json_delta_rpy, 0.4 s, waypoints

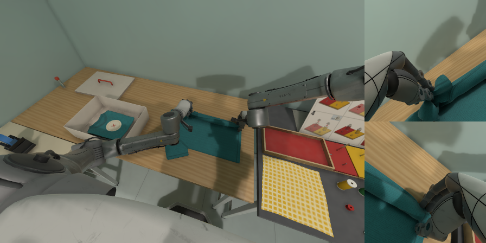R 664 -144 18, 0 0 -100, 100 0 0, 31, tips 15 27 134, 25 74 135, 7 74 135, -11 75 131. L 641 149 65, 48 -4 -88, -87 8 -48, 0, tips 18 -46 135, 26 -56 136, 3 -53 135, -11 -51 131. Base. Head 18 52. Camera 127 24 656, 58 19 -79, 31 -95 0

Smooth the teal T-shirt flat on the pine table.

{"right": {"position": {"x": -0.7, "y": -0.3, "z": -2.9}, "rotation": {"roll": 0.0, "pitch": 0.2, "yaw": 0.0}, "grip": 0.31, "thumb": {"thumb_x": -0.2, "thumb_y": -0.4, "thumb_z": -0.1}, "index": {"index_x": 0.0, "index_y": 1.0, "index_z": 0.0}, "middle": {"middle_x": -1.0, "middle_y": 1.9, "middle_z": 0.9}}, "left": {"position": {"x": 1.6, "y": 0.7, "z": 2.9}, "rotation": {"roll": 0.4, "pitch": 0.5, "yaw": 0.2}, "thumb": {"thumb_x": 6.5, "thumb_y": -45.4, "thumb_z": -26.6}, "index": {"index_x": -8.4, "index_y": 28.2, "index_z": -14.7}, "middle": {"middle_x": 2.4, "middle_y": 11.1, "middle_z": -6.3}, "ring": {"ring_x": 0.0, "ring_y": -0.2, "ring_z": 0.4}}, "base": {"forward": 0.0, "left": 0.1, "turn_left": 0.0}}
